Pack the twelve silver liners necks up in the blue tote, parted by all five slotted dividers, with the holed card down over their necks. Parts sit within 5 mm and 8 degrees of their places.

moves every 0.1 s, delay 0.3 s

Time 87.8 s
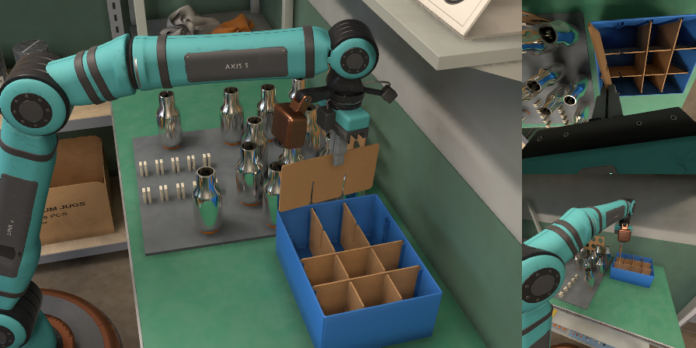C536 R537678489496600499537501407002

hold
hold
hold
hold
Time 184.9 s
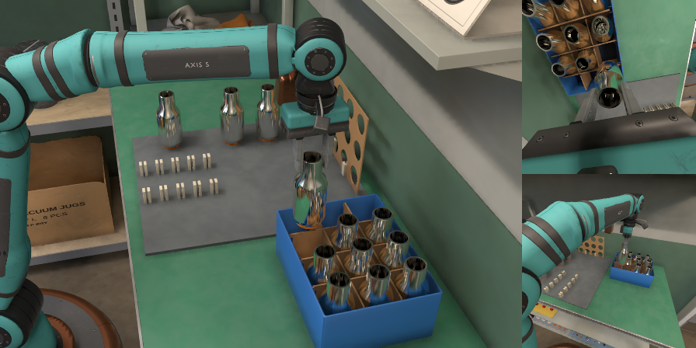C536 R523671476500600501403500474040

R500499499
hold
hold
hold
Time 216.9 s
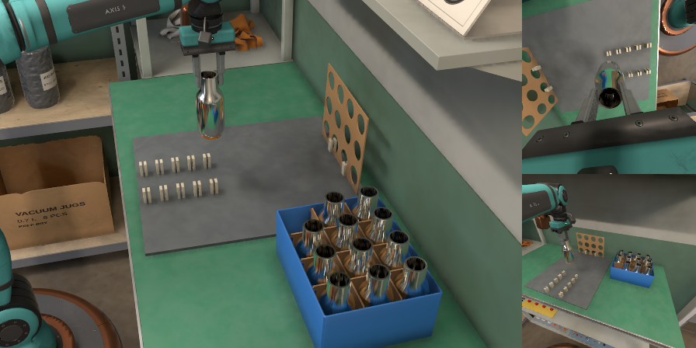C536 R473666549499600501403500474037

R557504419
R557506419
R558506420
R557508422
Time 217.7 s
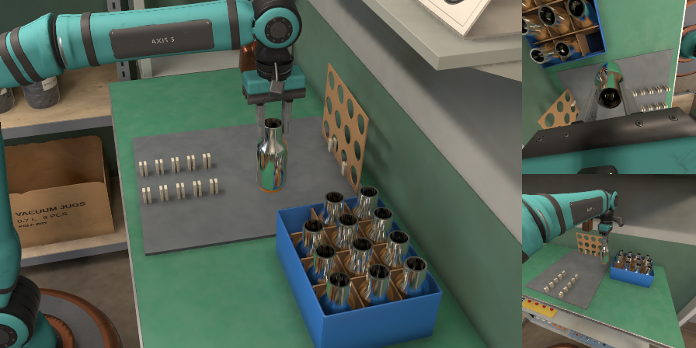C536 R507669502500600501403500474037

R512503485
hold
hold
hold
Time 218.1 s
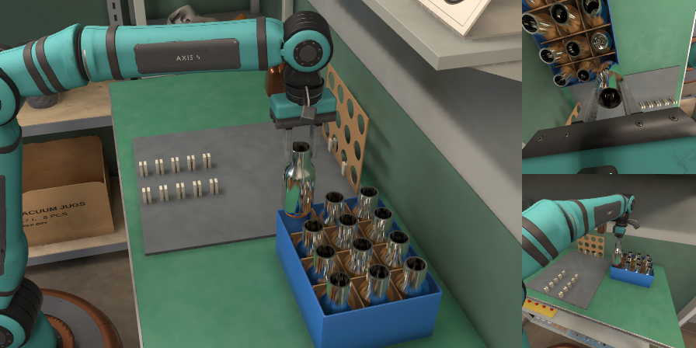C536 R518671487500600500403500474037

hold
hold
hold
R498498502
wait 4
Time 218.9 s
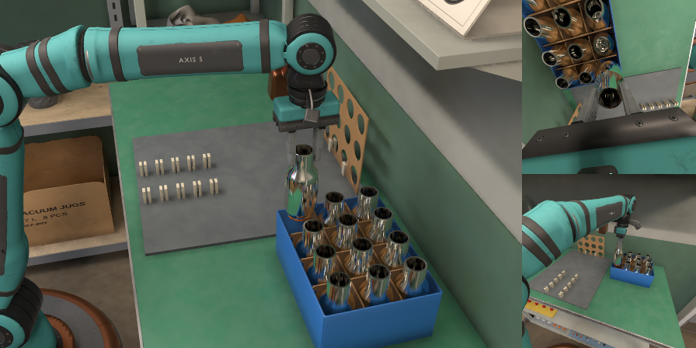C536 R519672486500600500403500475037

R499511499
R500525498
R500546498
R500561499
R499567500
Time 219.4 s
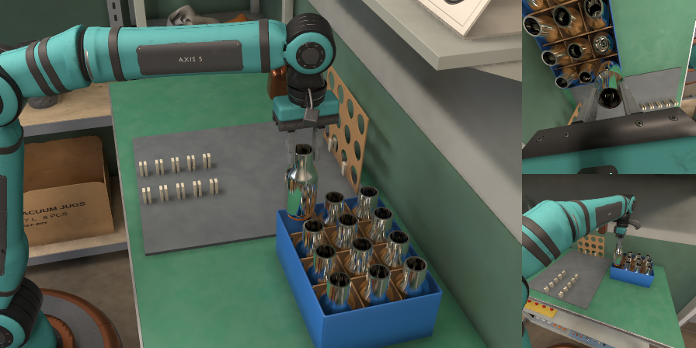C536 R519672487500600500403500475037

R499565500
R498552500
R498538500
R498522500
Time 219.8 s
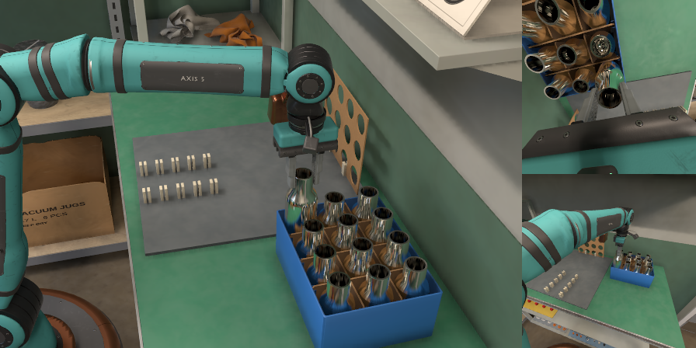C536 R519688486500600500403500475037

R499510501500500500517
hold
hold
hold
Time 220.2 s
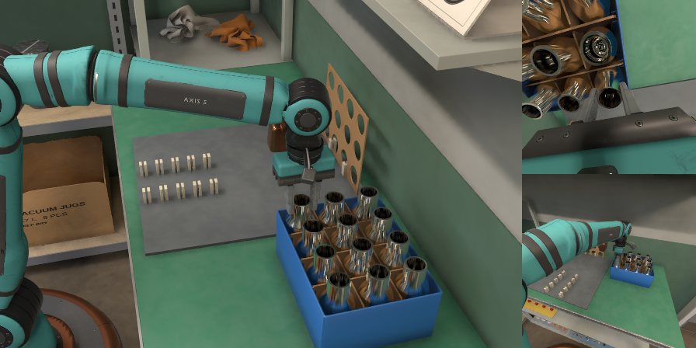C536 R519702486500600500403500475037

hold
hold
R499485500
R500472502
R507458513
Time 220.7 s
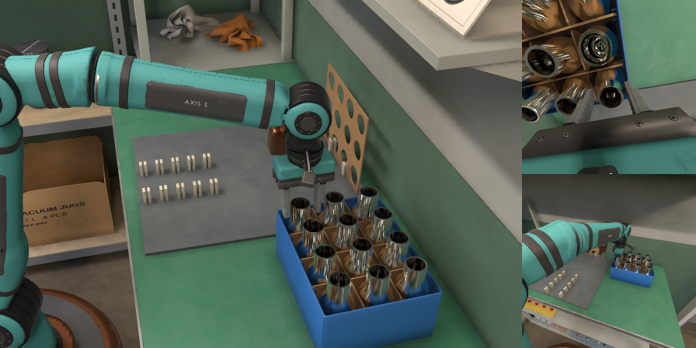C536 R519703486500600500403500475054

R515453527500500500466
R523453547
R525456562
R524463575
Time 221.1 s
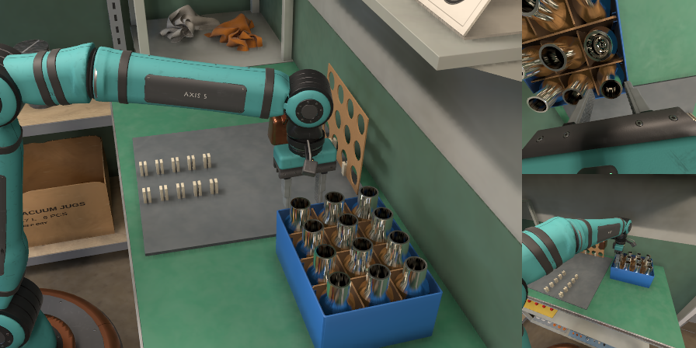C536 R520696488500600500403500475054

R521469583
R518476587
R516479590
R517481590
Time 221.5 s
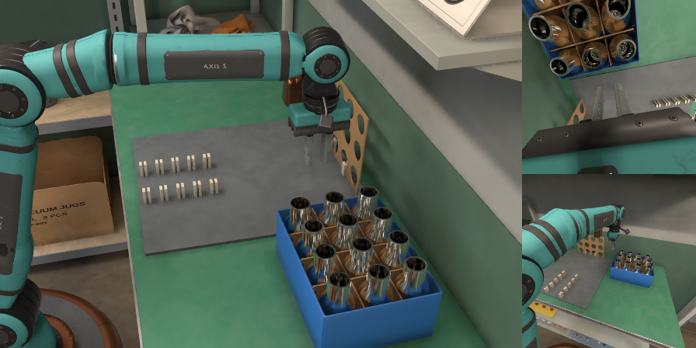C536 R528683505500600500403500475020

R520480589
R527483587
R533485583501501499500
R538491575
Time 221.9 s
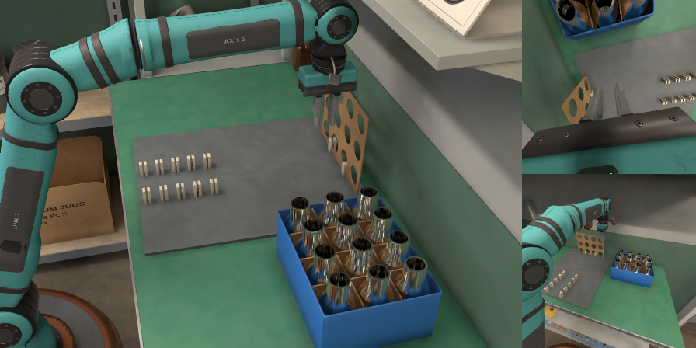C536 R533677531500600499403500475020

R539495566
R535499552
R528501539
R518501523
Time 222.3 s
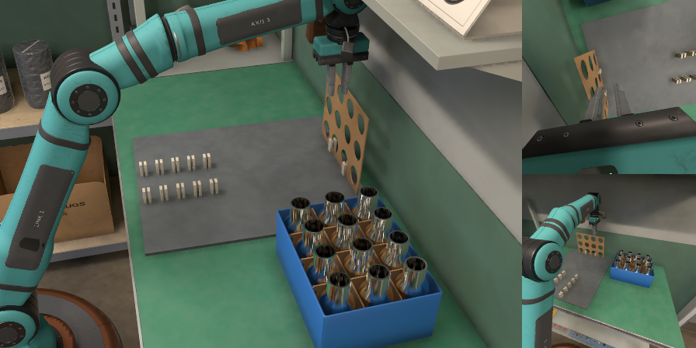C536 R543672556500600500403500475020

R509500512
hold
hold
hold
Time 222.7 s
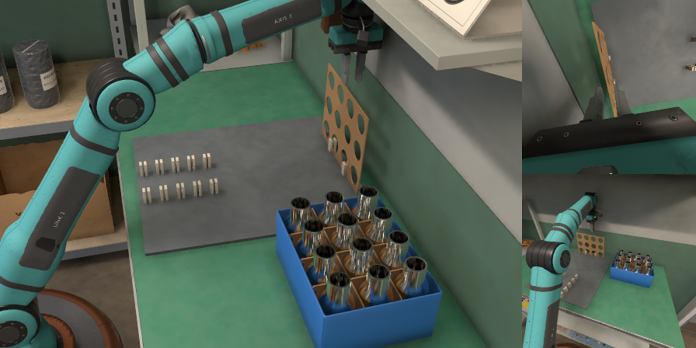C536 R552673568500600500403500476020

hold
hold
hold
R500499497
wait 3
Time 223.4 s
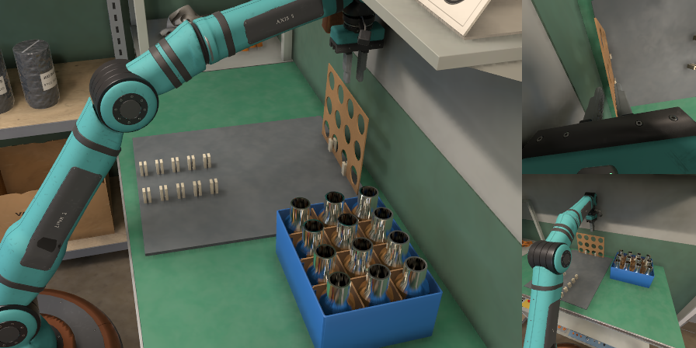C536 R553673569500600500403500475020

hold
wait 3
R496503511500501500500
R493509523500502500500
R492522526500503500500
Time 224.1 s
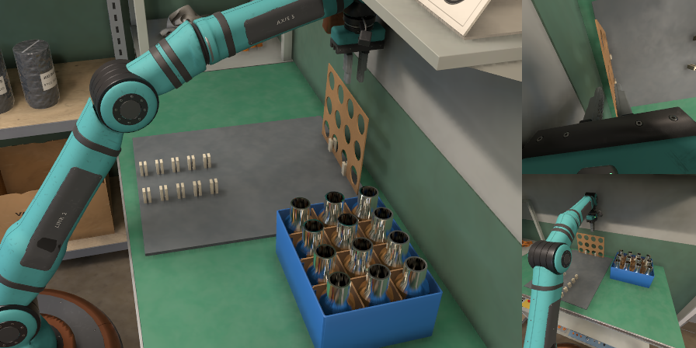C536 R553673568500600500403500475020

R494534521
R496536512
R498531504
R498520501
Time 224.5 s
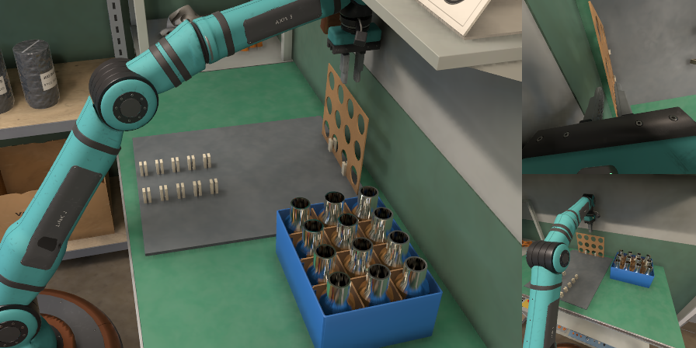C536 R551677574500600500403500477020

hold
hold
hold
hold
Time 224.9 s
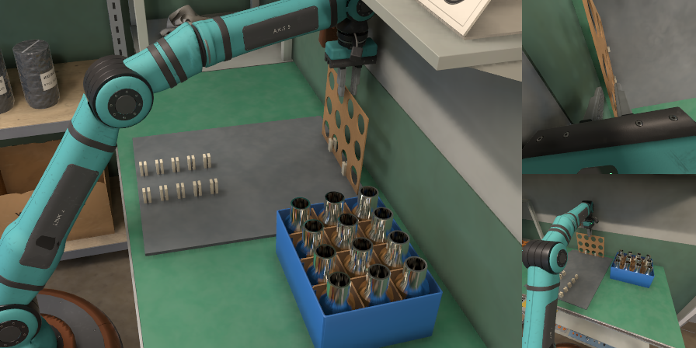C536 R551686576500600500402500478020

R500498499500500500480
hold
hold
hold
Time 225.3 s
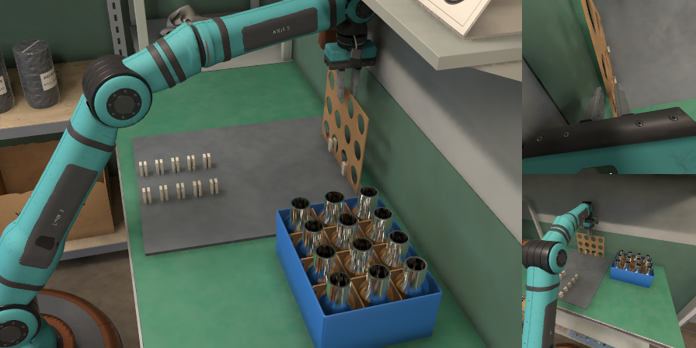C536 R551687576500600500402500478019

hold
hold
R499485499
R499470499
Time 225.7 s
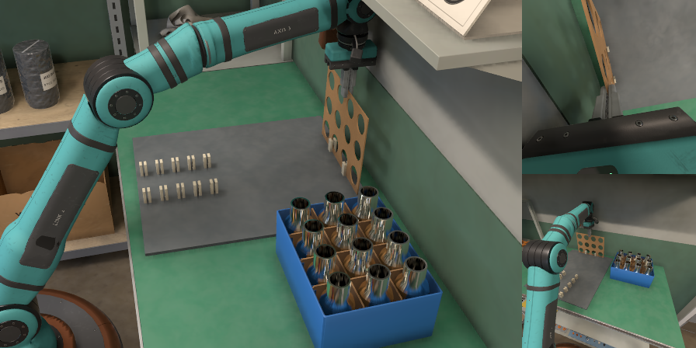C536 R551687576499600500402499478002

R499452499
R497443498
R487446493500501500500
R474454485500504501500
R457462473499510505500
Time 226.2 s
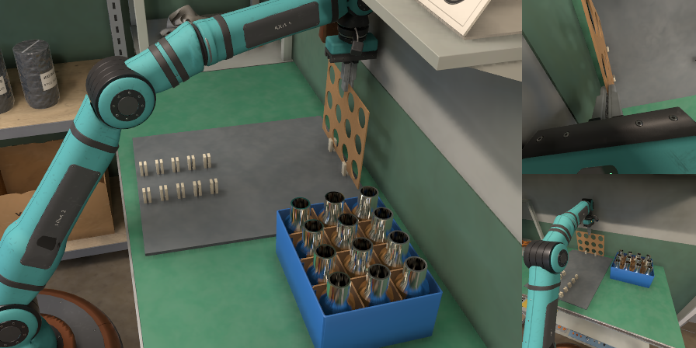C536 R551681576499600500402499478002

R445468462499516508500
R440479454499523512500
R441490450500528514500
R447500450501532516500
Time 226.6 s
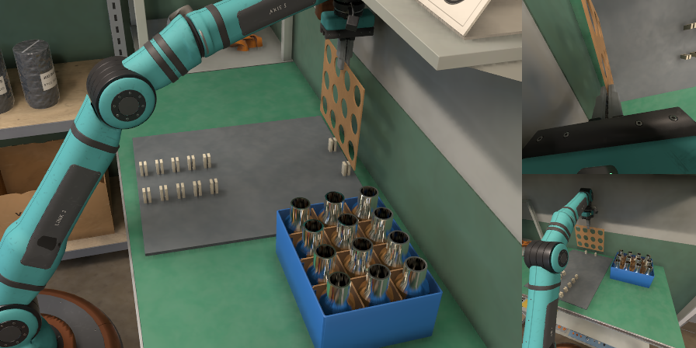C536 R545666573499600500402499481002

R454507452502534517500
R461511454504535517500
R466513457505535517500
R470513459506535516500
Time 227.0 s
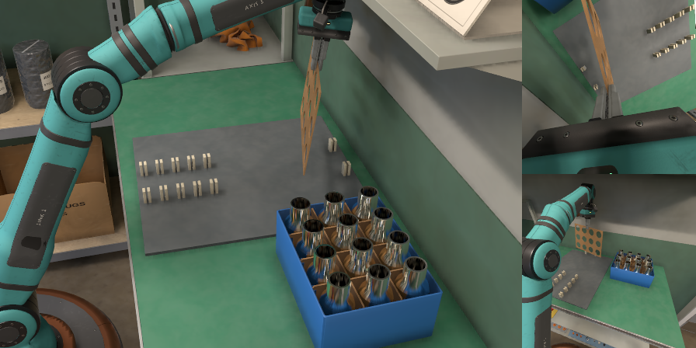C536 R528662559486599501401486507002

R473512460508534515500
R477511462509534514500
R480510463510535513500
R483508464512535512500
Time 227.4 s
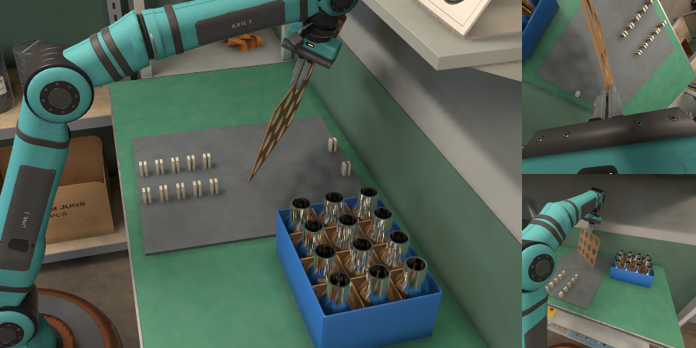C536 R517665546472595514414469540002

R486507465513535511500
R488505465514535510500
R491503466514535509500
R493502466515535507500
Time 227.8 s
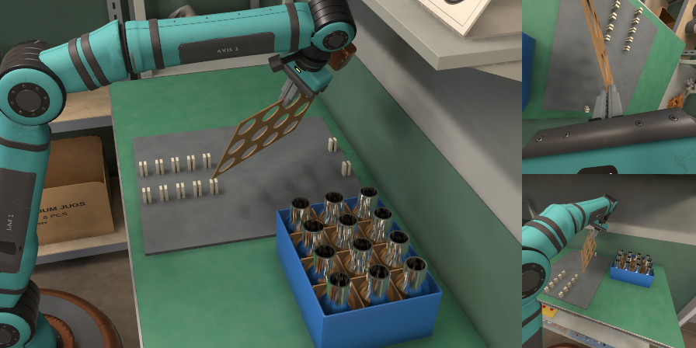C536 R511669535467588534439452563002

R495500466515534506500
R496499466516534504500
R498498466516535503500
R500497466517535501500
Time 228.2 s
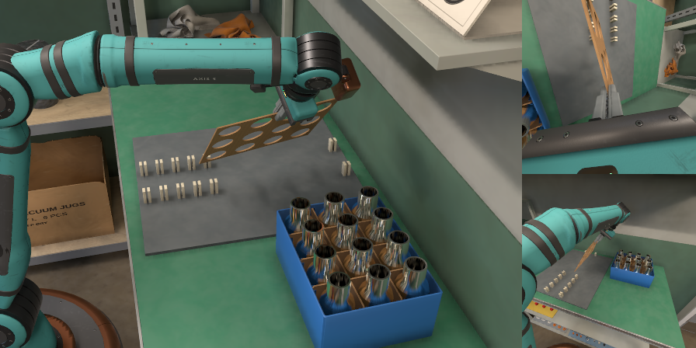C536 R508671525476578558469438572002

R502497465517535499500
R503497464517535498500
R505498462516535496500
R506499461516535495500
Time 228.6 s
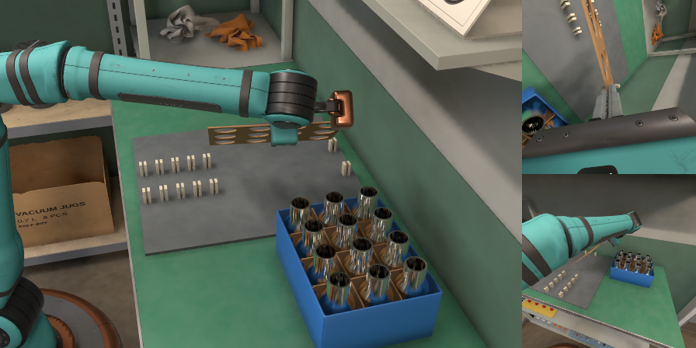C536 R508671514497566575498425566002

R507500459515535494500
R509503458515535492500
R510505456514535491500
R511509454513536489500
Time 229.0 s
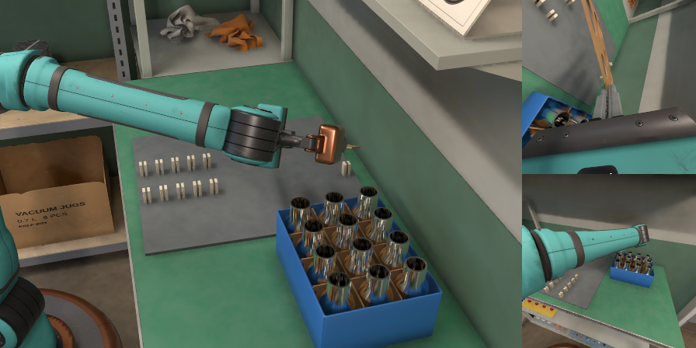C536 R509670505523553581515415551002

R512513451512536488500
R514519448511536487500
R516526445510535487500
R518535442508534486500
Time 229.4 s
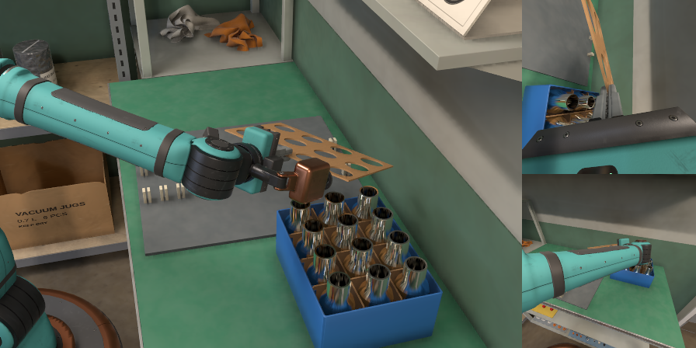C536 R512672490559536573523407527002

R519543441507533487500
R517543448504527489500
R514538460503521492500
R508525475
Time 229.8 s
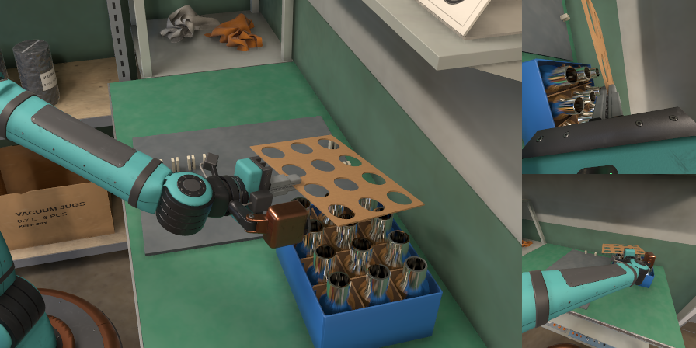C536 R517678474585518549516402509002

R504513488
hold
hold
hold
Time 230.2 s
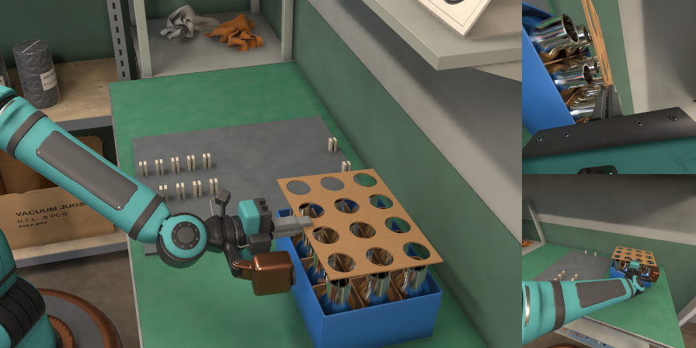C536 R522690460596508527508400501002

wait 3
R499498501
R499498503
hold
hold
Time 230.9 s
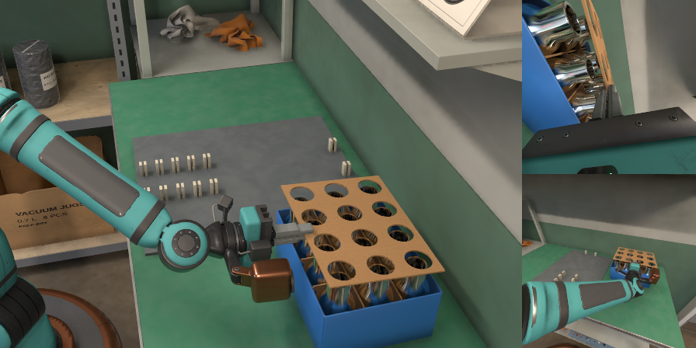C536 R522692459596507526507400502002

hold
hold
hold
hold
hold
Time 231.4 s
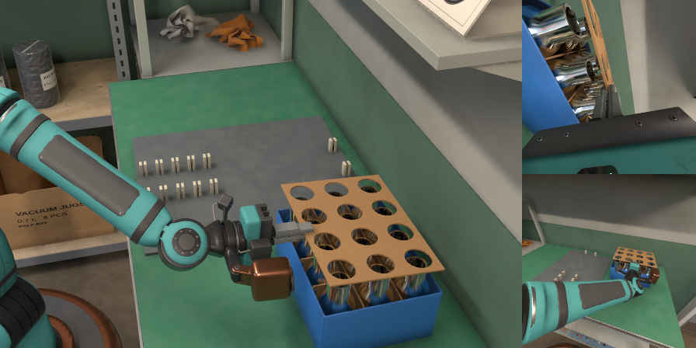C536 R522691460596507526507400502002

R498502500
R498507500
R498514500
R498518501500500499500
R498521501
R499522501
R499521501
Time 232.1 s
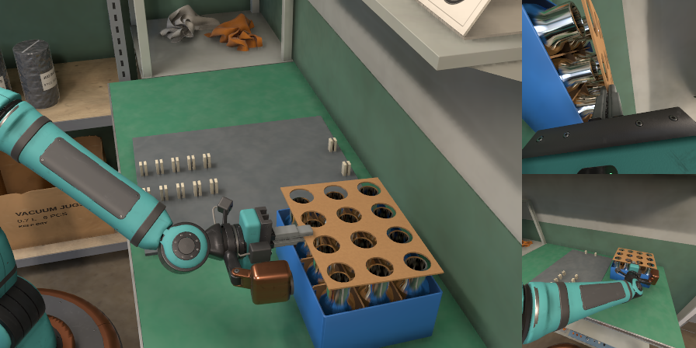C536 R522694460596507526507400501002

R499520501
R499515501
hold
hold
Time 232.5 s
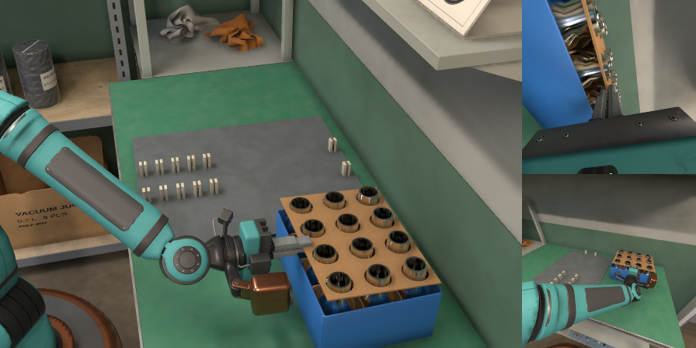C536 R522701460596506526506400502002

hold
hold
R499498500500500499510
hold
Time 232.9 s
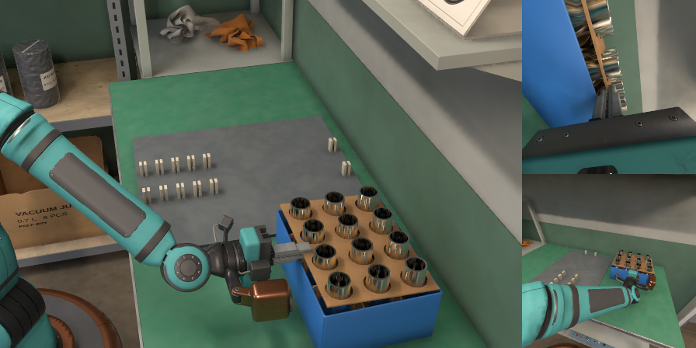C536 R522704460596506526506400502002

hold
hold
R497499500
R492498499
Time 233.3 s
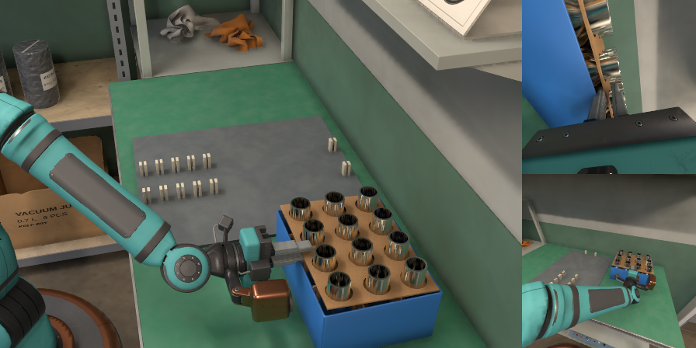C536 R522704460596506526506400502012

R485498497
R479497496
R474495494
R468489492
R462480491500500500540
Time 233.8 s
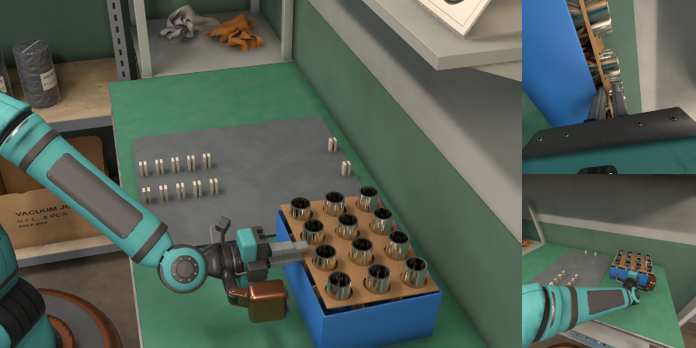C536 R520704459596506526505400502012

R457465489500500500540
R456453490500500500536
R462451491
R471457493
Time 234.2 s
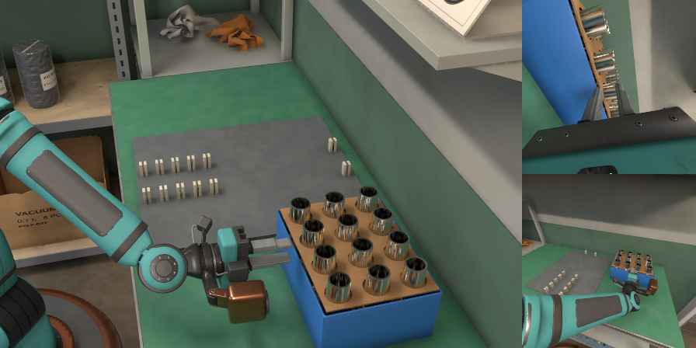C536 R511701457596506526505400501035

R482472496
R490484498
hold
hold
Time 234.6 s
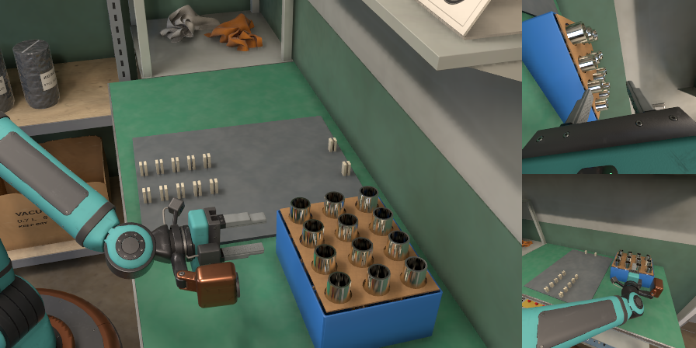C536 R500687454596506526505400501060

hold
R499499500
hold
hold
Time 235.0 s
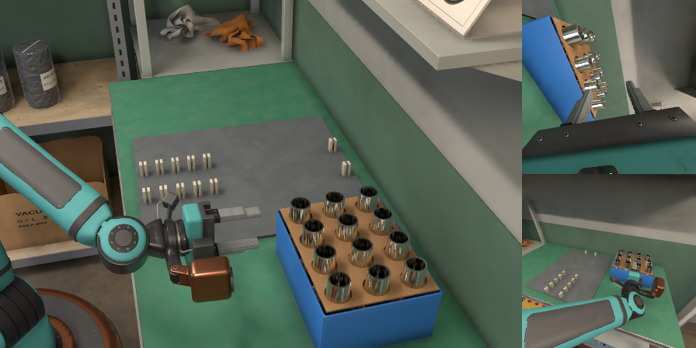C536 R498685454596506526506400501060

hold
R499499499
hold
hold
R499499500
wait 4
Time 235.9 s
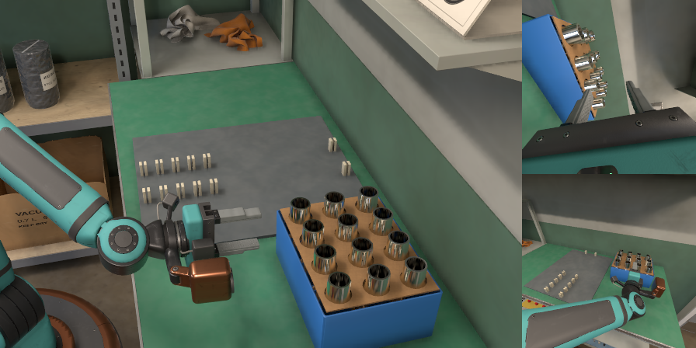C536 R498685453596506526506400501060

hold
hold
hold
hold
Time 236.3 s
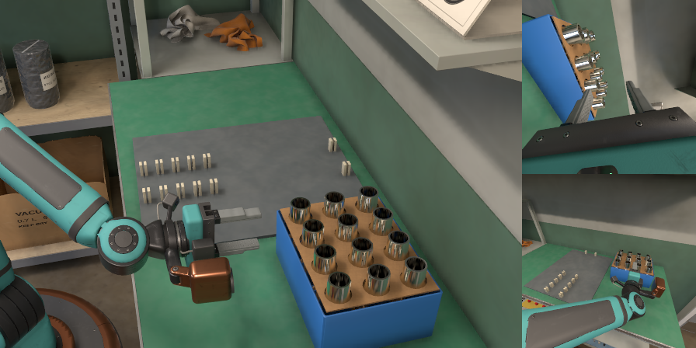C536 R498685453596506526505400501060

hold
hold
hold
hold
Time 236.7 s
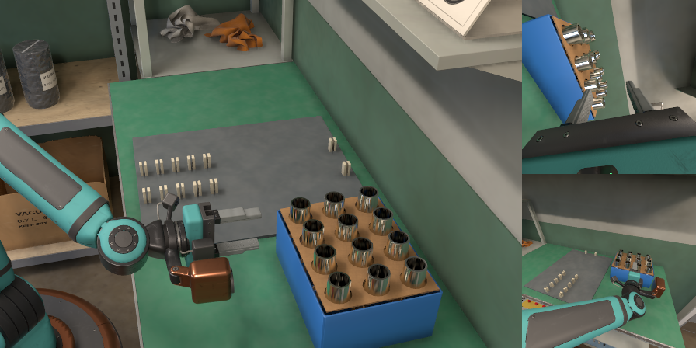C536 R498685453596506526505400501060

done
